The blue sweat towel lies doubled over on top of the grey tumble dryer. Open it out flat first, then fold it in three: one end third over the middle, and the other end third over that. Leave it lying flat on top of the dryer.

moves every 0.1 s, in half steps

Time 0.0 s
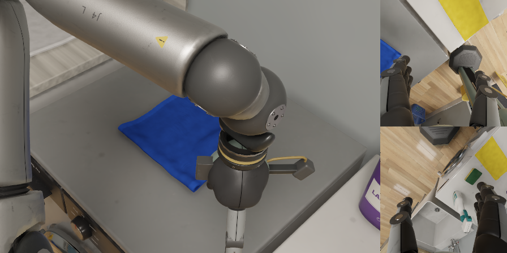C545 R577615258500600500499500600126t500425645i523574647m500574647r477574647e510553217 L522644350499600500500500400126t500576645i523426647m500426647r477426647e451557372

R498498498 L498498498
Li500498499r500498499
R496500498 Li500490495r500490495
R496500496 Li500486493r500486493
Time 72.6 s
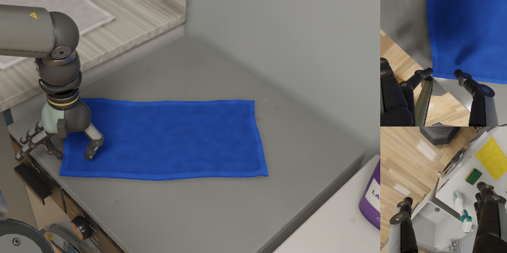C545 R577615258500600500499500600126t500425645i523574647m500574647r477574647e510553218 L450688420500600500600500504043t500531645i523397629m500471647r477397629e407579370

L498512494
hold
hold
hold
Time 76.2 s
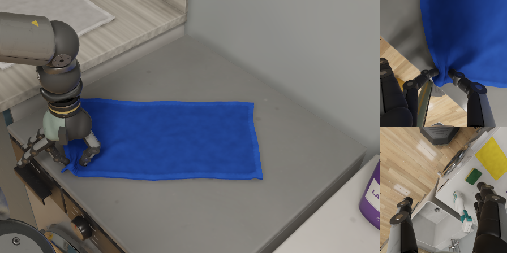C545 R577615258500600500499500600126t500425645i523574647m500574647r477574647e510553218 L450693419500600500600500504017t500517645i523397629m500483646r477397629e407581371

Lt500494500m500504500
Lt500495500m500505500
Lt500495500
Lt500495500m500505500
Lt500495500m500505500
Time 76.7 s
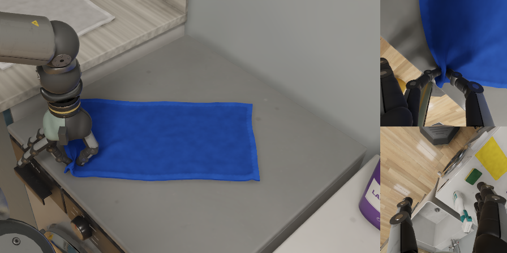C545 R577615258500600500499500600126t500425645i523574647m500574647r477574647e510553218 L450693419500600500600500504006t500511645i523397629m500488647r477397629e407581371

Lt500495500m500505500
Lt500499500m500506500
Lm500507499
Lt500493497i500501501m500509496r500501501
Lt500484493i500503503m500521489r500503503
Lt500477489i500506505m500530482r500505504
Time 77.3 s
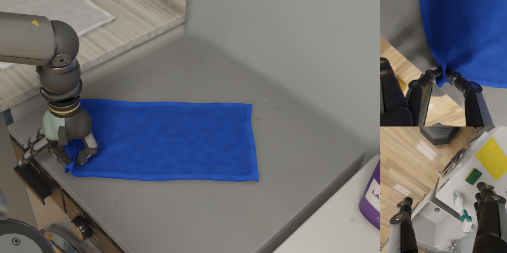C545 R577615258500600500499500600126t500425645i523574647m500574647r477574647e510553218 L450693419500600500600500504003t500511645i523399630m500490647r477399630e407581371

L498502498t500476487i500508506m500532480r500506505
Lt500477488i500507505r500506505
Li500506505r500506505
Li500507504r500507505
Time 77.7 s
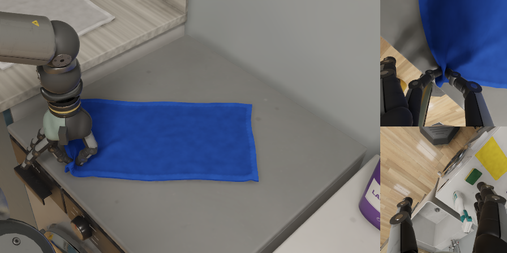C545 R577615258500600500499500600126t500425645i523574647m500574647r477574647e510553218 L450693419500600500600500504002t500510645i523406636m500491647r477405635e407581371

Li500507504r500507504
L500494498i500504503r500507504
L506480498r500507504
L516464497500500502500r500507504
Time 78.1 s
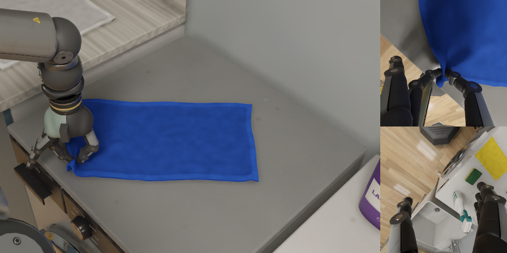C545 R577615258500600499499501600126t500425645i523574647m500574647r477574647e510553218 L450691419500600500600500504002t500510645i523413642m500491647r477413640e408580371

L526454496500500504500r500507504
L542452495500500506500r500507503
L558458494500500506500r500505503
L568468496500500506500
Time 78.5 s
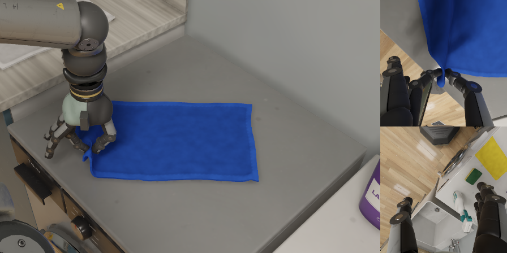C545 R577615258500600500499500600126t500425645i523574647m500574647r477574647e510553217 L459682418496600500600504504002t500510645i523411640m500491647r477421644e413575373

L574480497500500506500r500502501
L576492495e551516539
L576502493
L574510495
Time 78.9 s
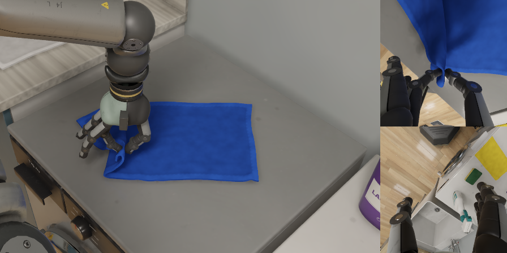C545 R577615258500600499499501600126t500425645i523574647m500574647r477574647e510553217 L478680418493600500600507504002t500510645i523411640m500490647r477423645e424578380

L572522495
L562532494
L542536497
L524534498
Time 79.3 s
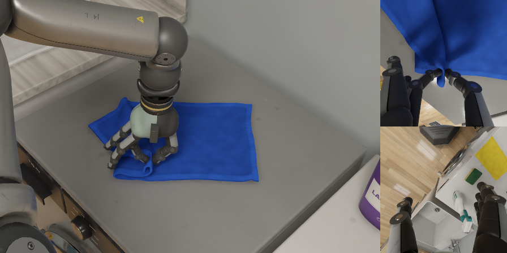C545 R577615258500600499499501600126t500425645i523574647m500574647r477574647e510553217 L490687417493600500600507504002t500510645i523411640m500490647r477423645e434583387

L514526497
L506514496
hold
L498500498
hold
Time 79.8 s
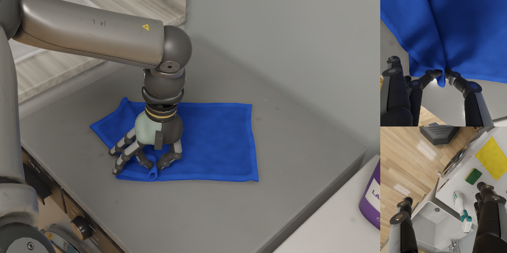C545 R577614258500600500499500600126t500425645i523574647m500574647r477574647e510553217 L492691417493600500600507504002t500510645i523411640m500490647r477423645e436586389

hold
Lt500481490i500499499m500528484r500497499
Lt500496496i500496497m500510493r500488494
Lt500514499i500492494m500489499r500482490
Lt500520500i500490493m500481500r500479486
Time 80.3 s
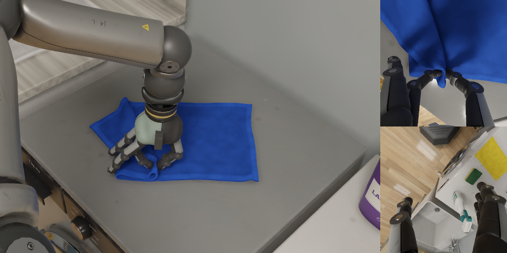C545 R577615258500600500499500600126t500425645i523574647m500574647r477574647e510553217 L492691417493600500600507504009t500514644i523409638m500488645r477410639e436586389

Lt500523500m500478500r500487491
Lt500515501i500496497m500485501r500491492
Lt500507500i500495495m500494500
Lt500501500i500494495m500500501r500497497
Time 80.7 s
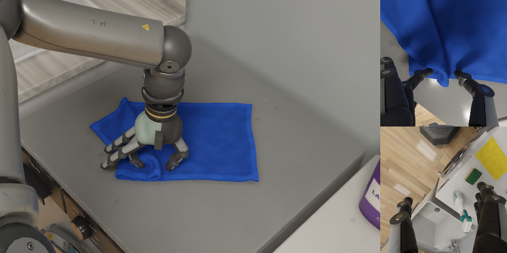C545 R577615258500600500499500600126t500425645i523574647m500574647r477574647e510553217 L492691417493600500600507504044t500531645i523402633m500470646r477399630e436586389

Li500496496m500501500
hold
Li500496497
hold
L508496497
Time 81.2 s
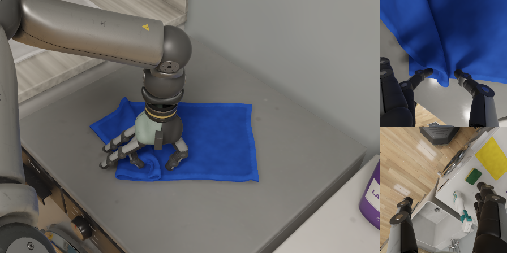C545 R577615258500600500499500600126t500425645i523574647m500574647r477574647e510553217 L492691417493600500600507504043t500531645i523398630m500471647r477397629e436586389

L526496498500500498500
L544492501500500496500
L558484504500498494500e537516514
L539466512500496496500e530490502
